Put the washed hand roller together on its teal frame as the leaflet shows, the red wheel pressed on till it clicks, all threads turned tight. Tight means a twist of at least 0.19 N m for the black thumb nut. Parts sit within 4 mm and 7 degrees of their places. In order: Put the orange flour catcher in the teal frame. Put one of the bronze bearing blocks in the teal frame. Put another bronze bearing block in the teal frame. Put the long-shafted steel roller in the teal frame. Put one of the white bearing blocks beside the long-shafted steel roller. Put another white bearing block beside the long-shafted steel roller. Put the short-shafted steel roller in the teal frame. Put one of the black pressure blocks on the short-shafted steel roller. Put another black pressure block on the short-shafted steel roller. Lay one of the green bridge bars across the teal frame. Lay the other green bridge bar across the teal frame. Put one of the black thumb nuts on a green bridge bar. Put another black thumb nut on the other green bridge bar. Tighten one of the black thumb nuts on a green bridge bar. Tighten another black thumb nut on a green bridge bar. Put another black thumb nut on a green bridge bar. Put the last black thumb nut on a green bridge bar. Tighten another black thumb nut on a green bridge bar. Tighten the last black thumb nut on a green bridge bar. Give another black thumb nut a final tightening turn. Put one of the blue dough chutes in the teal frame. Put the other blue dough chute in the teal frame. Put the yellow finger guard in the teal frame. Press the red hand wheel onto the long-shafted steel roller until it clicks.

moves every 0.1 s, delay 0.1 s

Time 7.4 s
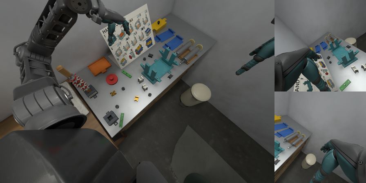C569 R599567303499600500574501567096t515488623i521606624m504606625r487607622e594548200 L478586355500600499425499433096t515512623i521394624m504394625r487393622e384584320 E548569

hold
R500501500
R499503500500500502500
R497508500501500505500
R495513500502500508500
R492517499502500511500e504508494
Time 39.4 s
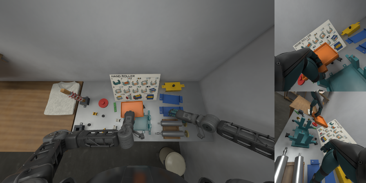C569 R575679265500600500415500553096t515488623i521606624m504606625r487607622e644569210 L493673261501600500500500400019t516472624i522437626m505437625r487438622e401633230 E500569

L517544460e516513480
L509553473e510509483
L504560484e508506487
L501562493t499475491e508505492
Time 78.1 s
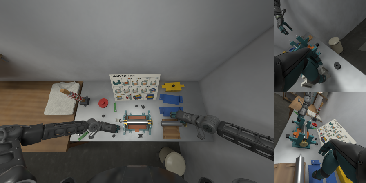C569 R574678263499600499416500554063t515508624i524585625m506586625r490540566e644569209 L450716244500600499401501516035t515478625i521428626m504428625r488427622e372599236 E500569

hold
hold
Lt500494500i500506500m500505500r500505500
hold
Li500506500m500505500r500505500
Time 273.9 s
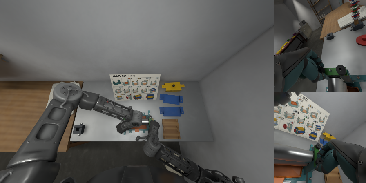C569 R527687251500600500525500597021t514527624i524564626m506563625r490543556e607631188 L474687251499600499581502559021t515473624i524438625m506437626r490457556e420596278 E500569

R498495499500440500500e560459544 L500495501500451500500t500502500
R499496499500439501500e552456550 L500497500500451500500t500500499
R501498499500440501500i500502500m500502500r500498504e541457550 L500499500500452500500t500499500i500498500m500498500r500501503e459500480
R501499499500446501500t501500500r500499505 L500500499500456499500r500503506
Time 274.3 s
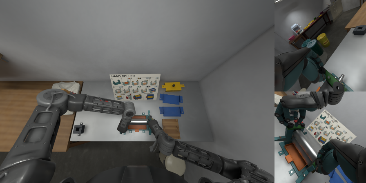C569 R527686250500600500444500583026t514525624i524566625m506565624r490543556e628615207 L475686251499600499523501597025t515474624i523435625m506434626r490457556e404598271 E500569

R500499500500452501500m501502501r500499505 L499500500500461499500t500500501i500498500r500503507
R499499500500455500500r500499505 L499500500500464499500r500501506
R500499500500456500500t500501500r500499504 L500500500500466500500r500500504e472497480
R500500500499457500500r500499504 L500500500500467500500r500500503
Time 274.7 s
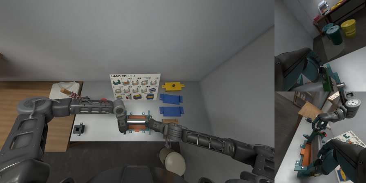C569 R527685250500600500407500535027t515525624i524567625m506568625r490541562e632606220 L475686251500600499473501596026t515474625i524433625m506432626r490460563e393598264 E500569

R500500501499457500500 L500500500500466500500
R500500500499455500500 L499500499500464499500
R499500499499454501500 L499500499500463499500e476495475
R499500499500451501500 L500500500500461500500
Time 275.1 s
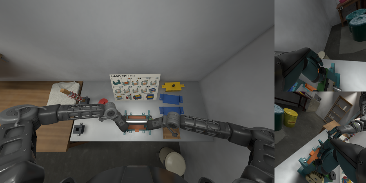C569 R527685250500600499406500467027t515526624i524567625m507568625r490540566e627602240 L474686251500600499425501566027t515474625i524433625m506432626r490460566e380596252 E500569

R500500500500447500500 L500500500500458500500
R500500500500446499500 L500500499500458499500
R500500500499449499500 L500500499500459499500
R500500500499451499500 L501500500500460500500
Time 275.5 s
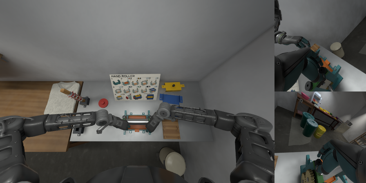C569 R528685250500600499444499417027t515526624i524567625m507568625r490540566e618605251 L474686251500600499402500521027t515474625i524433625m506432626r490460566e374596243 E500569

R500500500500450500500 L501500499500460500500
R500500501501449500500 L500500500500459500500
R500500501501447499500e458498529 L499500500500457500500
R499500501500444499500 L500501501501454500500
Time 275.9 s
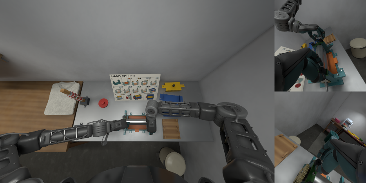C569 R528685250500600499513499401027t515526624i524567625m507568625r490540566e603607263 L475686250500600499407500464027t515474625i524433625m506432626r490460566e370603226 E500569

R499502501500441499500 L500502501501451501500
R500504500500441499500 L500503500501450501500e522536471
R500503500501457500500 L500503501501464500500
R500501501501481500500 L500502501501483500500
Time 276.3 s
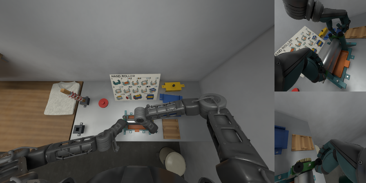C569 R528686250501600499582498442027t515526624i524567625m507568625r490540566e585605273 L475686250500600499450499414027t515474625i524433625m506432626r490460566e375615212 E500569

R500500500500496500500
R500500500 Lm500499500
Rt500502500i500499500m500497500 Lt500497500i500502500m500502500
R500501500t500504500i500497500m500495500 Lt500494500i500505500m500505500
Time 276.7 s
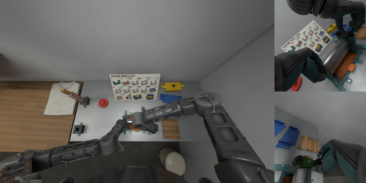C569 R528686251501600499591499458027t515526624i524567625m507568625r490540566e582604274 L475687250501600500463500407026t515474625i524433625m506433625r490460566e377618210 E500569

R500502500t500504500m500495500 L500503500t500494500
R500503500t500499500i500497501m500495500 Lt500499500i500505500m500505500
Ri500497501m500497500 L501503501t500496499i500501500m500501500
Ri500496500m500500499 Lt501483495i499506498m500505498r500500498
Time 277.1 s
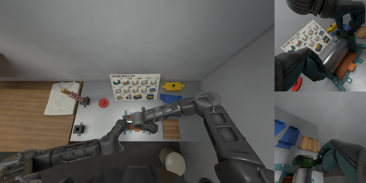C569 R528687251501600499590499457021t515527624i524565625m507563626r490540566e582605274 L475687250500600500463500407020t515472625i524437626m506438625r490460566e378618210 E500569

Ri500493500 Lt503471490i498511496m499509496r500500497
R500500501500510500500t500502499i499497499m500498499 L500502500500508500500t504466486i498513495m499512494r500500497
R500500501500523500500t501514497i498493498m499492498r500500498 L500501500500520500500i498513495r500500497
R500501501500539500500t503526492i497488495m499487495r500500497 L500501500499534500500i498514495m500513495r500500497
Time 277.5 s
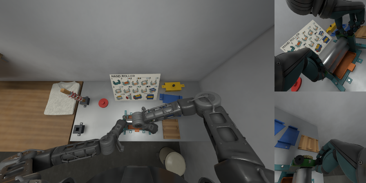C569 R528687250501600499588499453021t515526624i524561626m507563625r490540566e583605273 L475688250500600500459500409016t514470624i523438625m506439624r490460563e377617210 E500569

R500500500500552500500t504530489i497484494m499484493e533505484 L501501500499545500500r500500497
R500500499500555500500r500500497 L501501500500548500500r500500497
R500500499500551500500m499484493r500500497 L501501500500545500500
R500500499500548500500t503528489i498484494 L501501500499542499500r500499497
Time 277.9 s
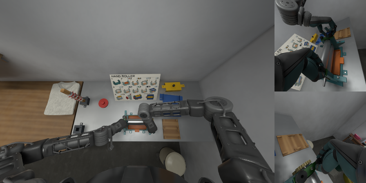C569 R528687250501600499540499408016t515530624i523560625m506561625r490540563e595607267 L474688250500600500417500445016t515470624i523438625m506439625r490460559e371607220 E500569

R500500499500546500500r500500497 L501501500499541499500e505476548
R500500499500545501500 L501501499499540500500
R500500499500545501500 L501501499499540500500r500499499
R500500499500546500500t502529488i496486494r500501498e533493471 L500501499499541500500
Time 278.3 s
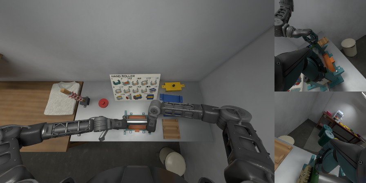C569 R528687250501600499474499404016t515529624i525559625m505561625r490541559e610608256 L474688251500600500400500500016t516470624i523438625m506440625r490459557e372597238 E500569

R500500499500546500500 L500501499500541500500e522493536
R500500499500548500500 L500501499500542500500i498516494r500499500
R499500499500550500500t503529489m500484492r500501499 L500501499499544500500
R499500500500549500500 L500501499499543501500
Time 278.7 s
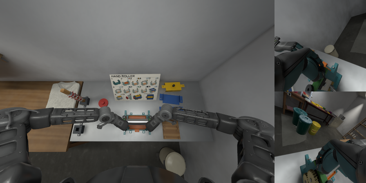C569 R527688250500600498419499441016t514529624i523560625m505561625r490541557e623605243 L474688251501600500417501555016t516469624i524437625m506439625r490458556e380594254 E500569

R499500500500545501500 L500501499499540501500
R499500500500542501500 L499501499500537500500
R499500500500541500500 L499501499500536500500e530500523
R499500500500541500500 L499501499500537501500
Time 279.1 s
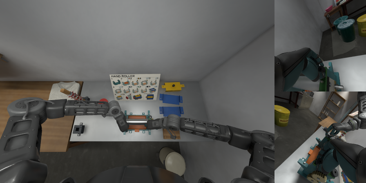C569 R527688250499600498400500504016t514529624i523560625m506561625r490542556e630604229 L475688251501600499460501592016t516469624i524437625m506439625r490457556e392595264 E500569

R500500500501542500500 L499501500500537501500
R499500500500546500500 L499501500500540501500
R499500500500552500500 L498501500500545501500e541498520
R500499501500547500500t507529489i499487495m499482491r500501499 L498501500500540501500
